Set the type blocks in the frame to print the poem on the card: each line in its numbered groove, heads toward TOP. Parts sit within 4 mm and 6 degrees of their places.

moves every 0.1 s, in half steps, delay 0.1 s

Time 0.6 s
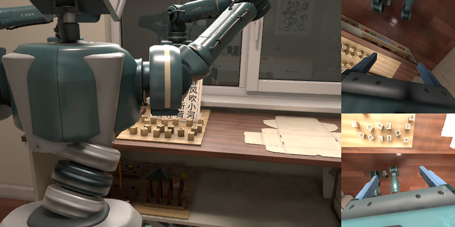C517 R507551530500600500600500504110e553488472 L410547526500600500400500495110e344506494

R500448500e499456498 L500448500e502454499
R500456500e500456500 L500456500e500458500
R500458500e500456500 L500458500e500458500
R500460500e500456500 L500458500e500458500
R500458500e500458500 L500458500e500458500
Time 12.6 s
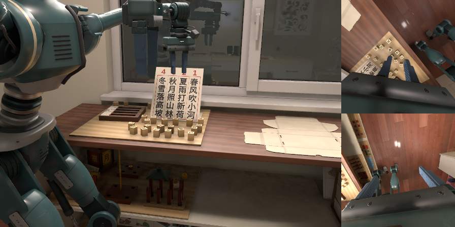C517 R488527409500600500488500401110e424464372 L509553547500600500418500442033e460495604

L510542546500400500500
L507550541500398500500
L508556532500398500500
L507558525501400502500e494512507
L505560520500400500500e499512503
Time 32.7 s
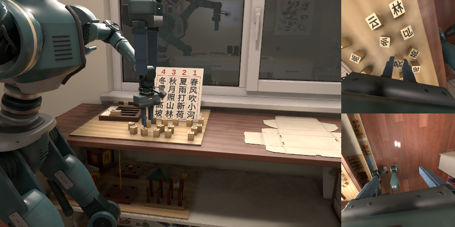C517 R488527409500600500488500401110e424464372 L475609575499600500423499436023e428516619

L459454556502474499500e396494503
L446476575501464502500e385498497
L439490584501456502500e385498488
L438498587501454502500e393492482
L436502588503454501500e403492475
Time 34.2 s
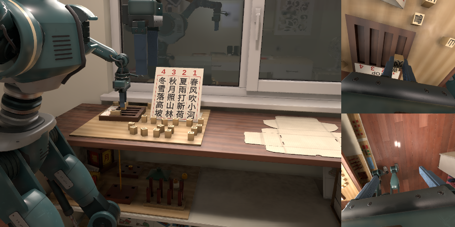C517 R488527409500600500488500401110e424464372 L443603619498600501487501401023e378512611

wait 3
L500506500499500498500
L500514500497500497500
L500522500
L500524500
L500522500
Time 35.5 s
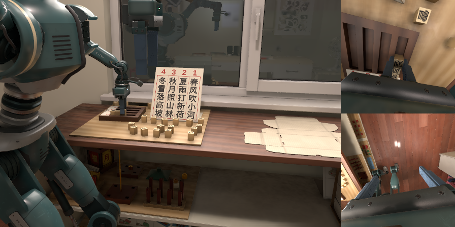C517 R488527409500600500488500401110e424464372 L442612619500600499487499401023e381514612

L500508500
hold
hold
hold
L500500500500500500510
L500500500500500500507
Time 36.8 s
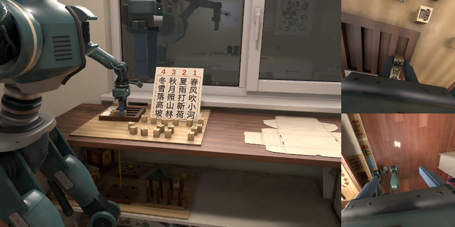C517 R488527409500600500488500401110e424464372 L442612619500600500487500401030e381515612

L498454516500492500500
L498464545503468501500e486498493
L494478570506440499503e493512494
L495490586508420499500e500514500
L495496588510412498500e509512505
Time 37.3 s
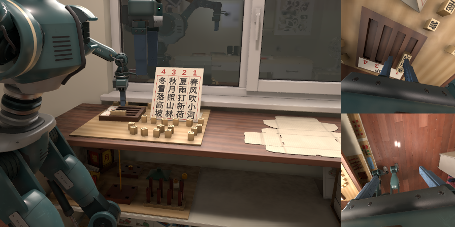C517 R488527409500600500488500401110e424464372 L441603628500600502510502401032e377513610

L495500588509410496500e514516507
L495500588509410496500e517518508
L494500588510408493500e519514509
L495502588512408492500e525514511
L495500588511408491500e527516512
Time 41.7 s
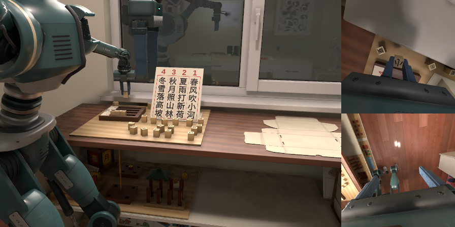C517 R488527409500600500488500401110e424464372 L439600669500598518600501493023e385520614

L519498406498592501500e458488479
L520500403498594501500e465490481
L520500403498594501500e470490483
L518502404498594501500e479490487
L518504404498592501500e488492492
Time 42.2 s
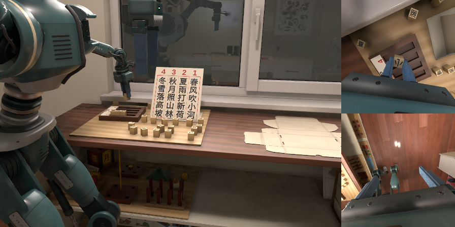C517 R488527409500600500488500401110e424464372 L445598642513599511555502416023e373516608

L517504405498590501500e494492496
L516508409498578501500e501490502
L513516422498560501500e509498505
L510522449498534501500e510502507
L505522478
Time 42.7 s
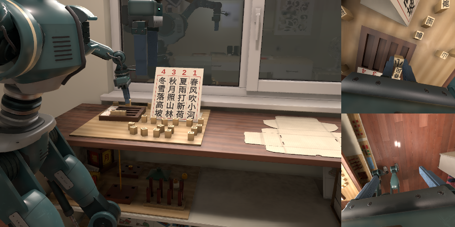C517 R488527409500600500488500401110e424464372 L449601620516599499489501401023e374514608

L501514493499502498500
hold
hold
hold
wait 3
L498508501
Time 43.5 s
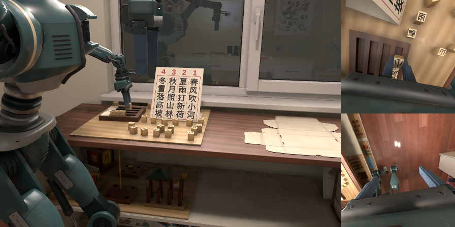C517 R488527409500600500488500401110e424464372 L449603618516599498487500401023e374515608

L498516501
L498520501499500498500
L498522501
L500522500
L499520498
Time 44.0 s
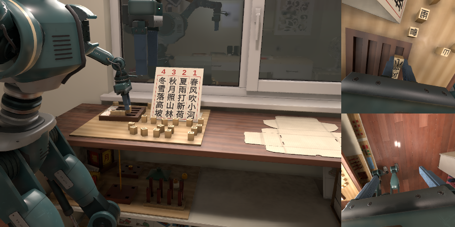C517 R488527409500600500488500401110e424464372 L449608618517598498487500401023e375516609

L500518500
L498516501
L498514501e503508501
L497514499e500508500
Le500504500
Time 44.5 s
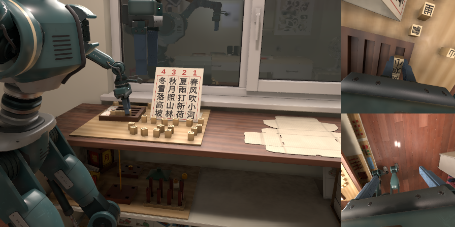C517 R488527409500600500488500401110e424464372 L448612618517598498487500401023e377518610

L500502500
hold
hold
L500500500500500500510
L500500500500500500507
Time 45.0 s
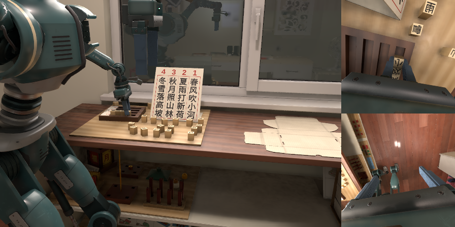C517 R488527409500600500488500401110e424464372 L448613618517599498487500401023e377517610

hold
hold
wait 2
L500486500
L502470499
L507458497
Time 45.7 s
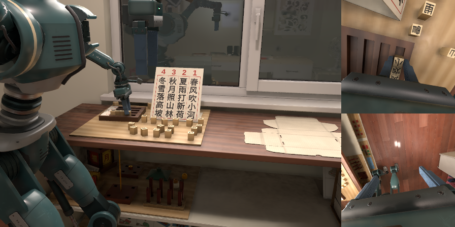C517 R488527409500600500488500401110e424464372 L448611618517599498487500401030e376517610

L522456495500496500500e500494500
L550468484498482501500e526506515
L579482476496466502503e560516530
L596492470495454504500e585520539
L600496468494444505500e602518537
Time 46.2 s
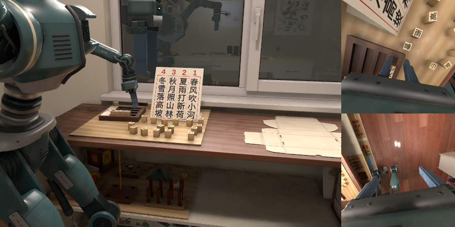C517 R488527409500600500488500401110e424464372 L461603614516599499504498400033e381517612

L600500468494440505500e611506533
L600500468494440507500e619500526
L600500468494440507500e628486517
L600500468494440507500e634476506
L599502467493440510500
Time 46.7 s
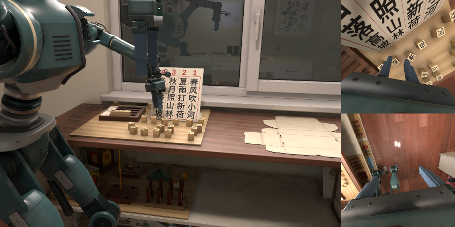C517 R488527409500600500488500401110e424464372 L488603606510599502555495417033e412518620

L601502466493440510500
L599504467496442511500
L595506468498444510500
L584516471497458508500
L570526475498472505500
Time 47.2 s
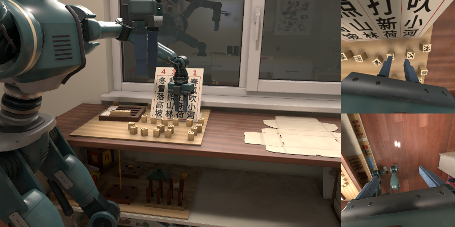C517 R488527409500600500488500401110e424464372 L514604598501600501590500456033e446513614

L540528486
L515522495500496500500
hold
hold
hold
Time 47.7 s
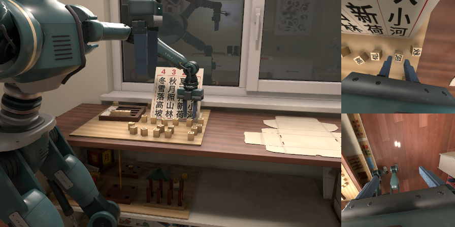C517 R488527409500600500488500401110e424464372 L522609595499600500593501464033e458516607

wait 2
L501510502
L501518502
L498526501
L500528500
L500524500
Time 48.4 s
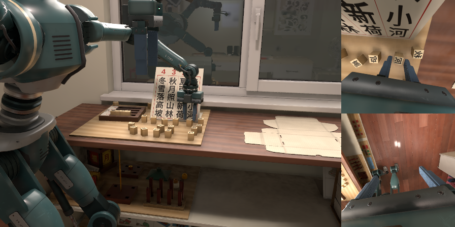C517 R488527409500600500488500401110e424464372 L522614596499600500593501464033e460518606

L502514499
L500506500
hold
hold
L500500500500500500467
hold
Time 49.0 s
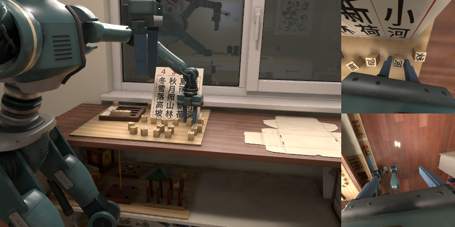C517 R488527409500600500488500401110e424464372 L522616596499600500593501464033e461519606

hold
hold
hold
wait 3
L500484500e499488503
L498464501
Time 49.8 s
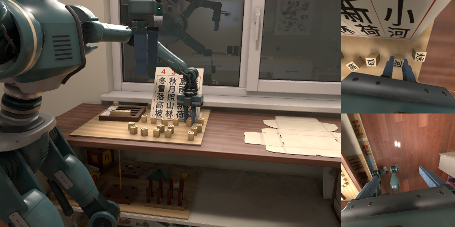C517 R488527409500600500488500401110e424464372 L522615596499600500593501464023e461518606

L496440502
L487426506500504500500
L458436514500520500500
L426458525500540500500
L403480533500554500500
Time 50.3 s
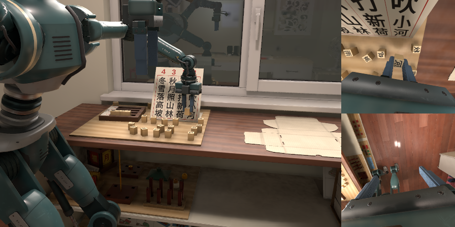C517 R488527409500600500488500401110e424464372 L516600598500600500589500455023e447513614

L396492536500564500500
L394498537500568500500
L394500537500568500500
L393500535501568502500
L393500535501568502500e383518498
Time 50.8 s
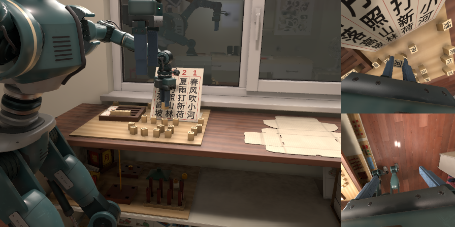C517 R488527409500600500488500401110e424464372 L488598607500600500549500413023e416516620

L394502537501568502500e383516489
L396504536498566501500e388512480
L399508534498556501500
L410516529500542500500
L443522519501524502500
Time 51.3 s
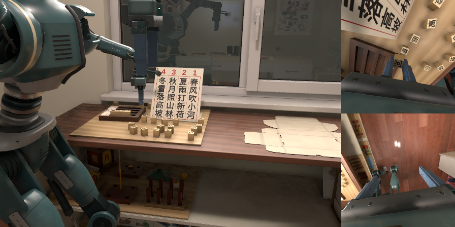C517 R488527409500600500488500401110e424464372 L462599615499600500498500400023e392519616

L475522509501510502500
L495516502
L498506501
hold
hold
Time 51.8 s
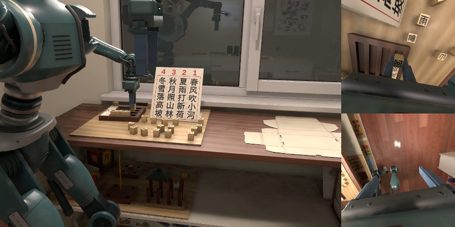C517 R488527409500600500488500401110e424464372 L454603618499600500487500401023e387517614

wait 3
L500504500
L500508500
L500508500
L500510500e500506500
L497516499e504510500
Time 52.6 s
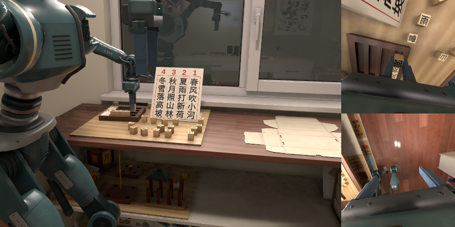C517 R488527409500600500488500401110e424464372 L454605618499600500487500401023e387518615

L498520501
L500520500
L502520499
L500518500
L500516500
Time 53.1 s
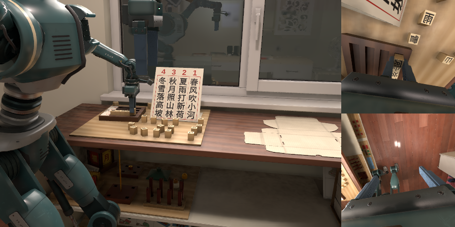C517 R488527409500600500488500401110e424464372 L454610617499600500487500401023e389519615

L500516500
L500514500
L500508500
hold
hold
L500502500500500500510
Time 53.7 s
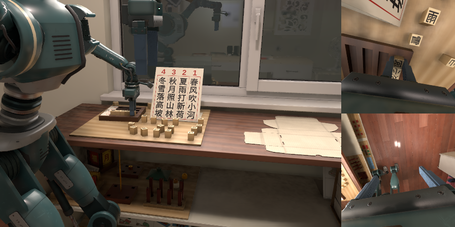C517 R488527409500600500488500401110e424464372 L454613618499600501487501401023e391519616

L500502500500500500507
hold
hold
hold
hold
L500484500
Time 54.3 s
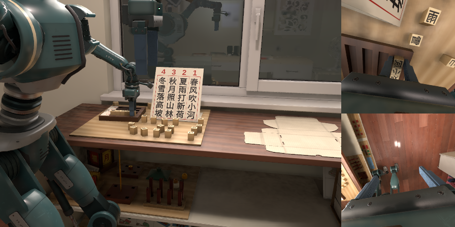C517 R488527409500600500488500401110e424464372 L454613618499600501487501401030e391519616

L498470501
L494460507e476500491
L490458517500498500500e471500489
L478466543500488500500e467500486
L463480569500478500503e465496485
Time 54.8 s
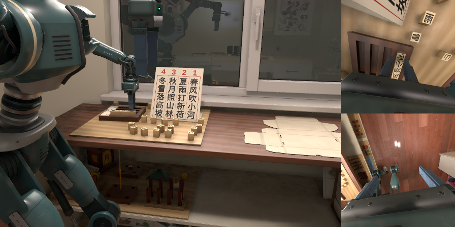C517 R488527409500600500488500401110e424464372 L453605620499600501489500401030e386518614

L455492586500470500500e469502485
L451498590500466500500e477506488
L451500592502464499500e489504494
L451500592502464499500e491506495
L453500591500464500500e499510498
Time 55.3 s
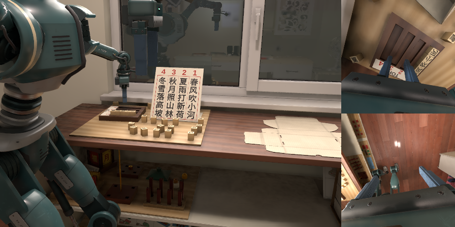C517 R488527409500600500488500401110e424464372 L440603643499600500518501402033e379519611

L451500592500464500500e508510503
L451502592500466500500e517510508
L454506588502466499500e521514508
L460516577503474501500e529518511
L467526563501484502500
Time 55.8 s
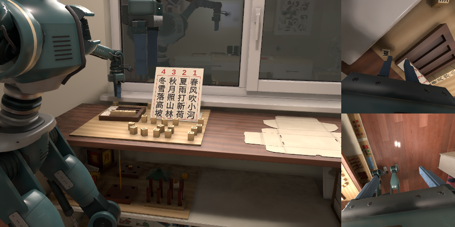C517 R488527409500600500488500401110e424464372 L427604667500600500548500412033e382522612

L481526537500492500500
L493518514
L499510503
L500504500503500501500
hold
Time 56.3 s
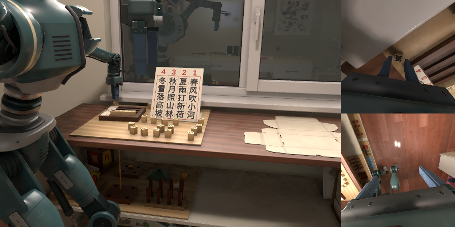C517 R488527409500600500488500401110e424464372 L424609673499600500553501415033e387525614

hold
hold
L500510500
L500520500
L500528500
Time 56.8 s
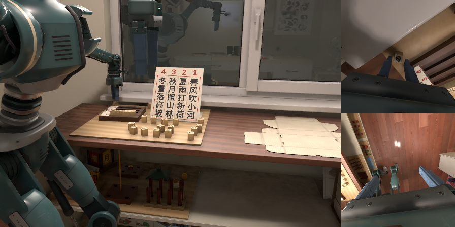C517 R488527409500600500488500401110e424464372 L423611673499600501553501415033e388526614

L502530499
L500526500
L500518500
hold
hold
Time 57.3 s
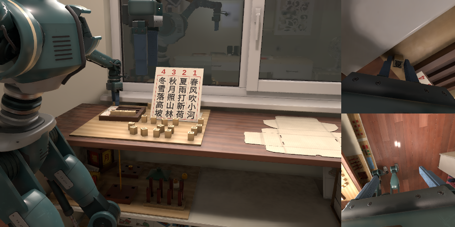C517 R488527409500600500488500401110e424464372 L424616673499600501553501415033e390529614

L500500500498500501467
hold
hold
hold
hold
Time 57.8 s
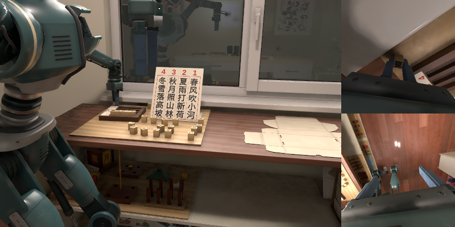C517 R488527409500600500488500401110e424464372 L424616673499600500553501415023e391529614

hold
L500484500
L499466498500498500500
L498442496500496500500e477474497
L501428493500488500500e471470493
L505438476500460500500e465470490
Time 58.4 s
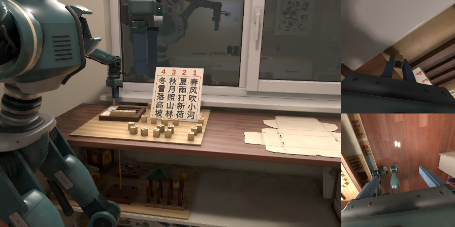C517 R488527409500600500488500401110e424464372 L424607673499600500555501416023e386524614

L507458457500428500500e461474487
L509476448500410500500e462478484
L510486445500404500500e467486484
L510494445498404501500e475488487
L510500445498402501500e476494486
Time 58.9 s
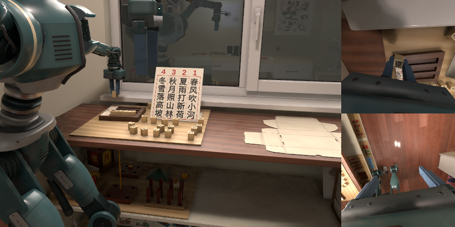C517 R488527409500600500488500401110e424464372 L426599661499600500596501472023e377518610

L510500445500402500500e476494486
L510500445500402500500e479494487
L509500446500402500500e482496488
L510500445500402500500e481502487
L510502445500402500500e484506488
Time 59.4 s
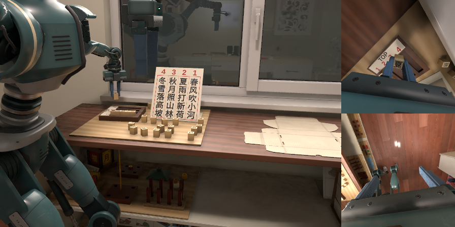C517 R488527409500600500488500401110e424464372 L429599646499600500582501557023e371517606

L510504445500404500500e484506488
L510508443500410500500e486510489
L510514445500420500500e489514490
L509520461500448500500e493510494
L504520480500478500500
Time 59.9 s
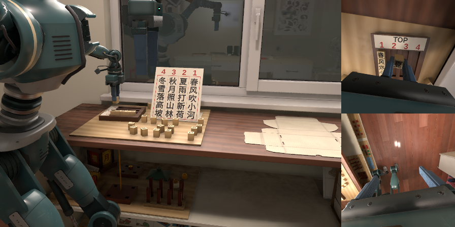C517 R488527409500600500488500401110e424464372 L431601632499600500517500598023e368520603

L501514493
L501504497
hold
hold
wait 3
L498508501499500498500
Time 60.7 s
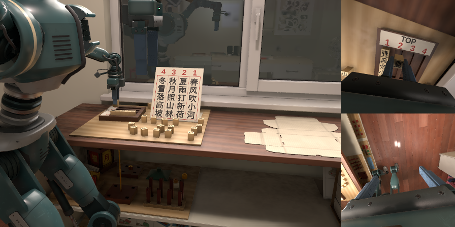C517 R488527409500600500488500401110e424464372 L432603630499600500513500599023e368520604

L498518501
L498524501
L498524501
L500522500
L500520500
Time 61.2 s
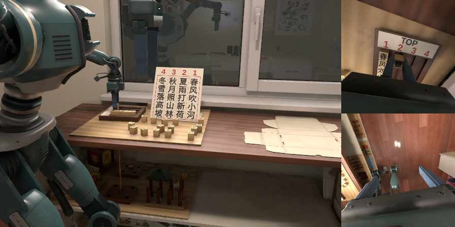C517 R488527409500600500488500401110e424464372 L431609630500600500513500599023e369522604

L500518500
L498518501
L498516501
L498514501e502512499
hold
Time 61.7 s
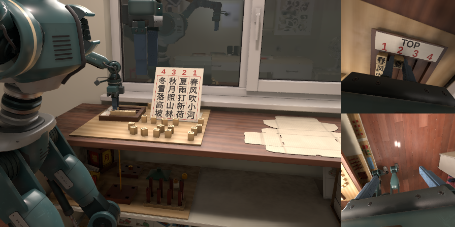C517 R488527409500600500488500401110e424464372 L431613631500600500513500599023e370523605

L500502500
hold
hold
L500502500500500500510
L500502500500500500507
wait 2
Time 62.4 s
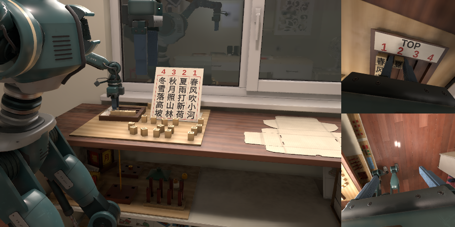C517 R488527409500600500488500401110e424464372 L431614630500600500513500599030e370524604

hold
hold
L500484500
L499468498
L503458492500504500500
L512456482500512500500
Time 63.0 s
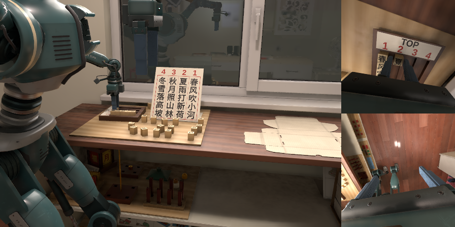C517 R488527409500600500488500401110e424464372 L431609630500600500513500599030e369523604

L524468461500540500500e502482504
L533482446500568500503e511484510
L536492442500586500500e523488516
L532498449501594502500e526488519
L529500452500596500500e529482520
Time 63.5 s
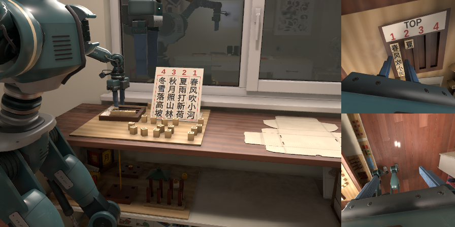C517 R488527409500600500488500401110e424464372 L439603618499600501569500573033e372517607

L529500452498596501500e531484521
L529500452500596500500e533486520
L529500452500596500500e536486521
L529500452500596500500e542488521
L529500452500596500500e543492522
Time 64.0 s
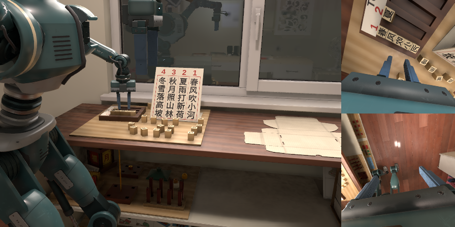C517 R488527409500600500488500401110e424464372 L447603605499600501600501493033e381513612

L529500452500596500500e546492519
L529500452500596500500e550492519
L531500451498596501500e555494519
L529500452498596501500e556498517
L529500452500596500500e555500515
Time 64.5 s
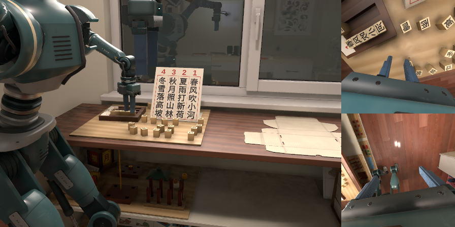C517 R488527409500600500488500401110e424464372 L455603592499600501557501418033e395512618

L529500452500596500500e559502513
L529500452498596501500e559504509
L530500454498596501500
L529500452500596500500
L529500452499596498500
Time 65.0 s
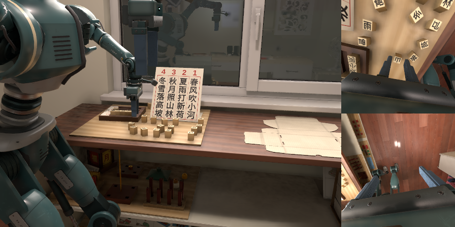C517 R488527409500600500488500401110e424464372 L463603579499600501472501404033e412513620

L529502452497596499500
L530506449498594501500
L533516446500580500500
L532524449500562500500
L520526467498534501500
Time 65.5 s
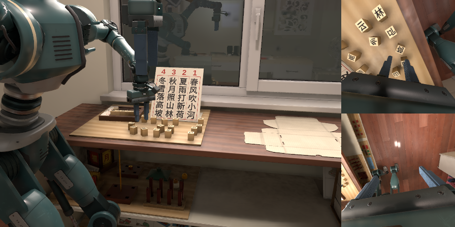C517 R488527409500600500488500401110e424464372 L471605567500600501415500447033e427515619

L508520488
L501512497
L500504500500500500500
hold
hold
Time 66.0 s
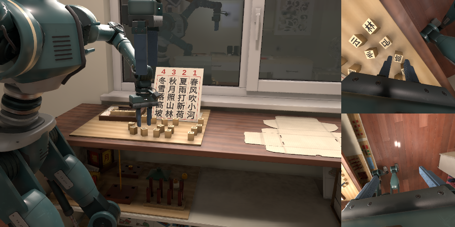C517 R488527409500600500488500401110e424464372 L473609564499600500410499456033e435518618

hold
L500508500
L499518498
L499528498
L500530500
L501524502
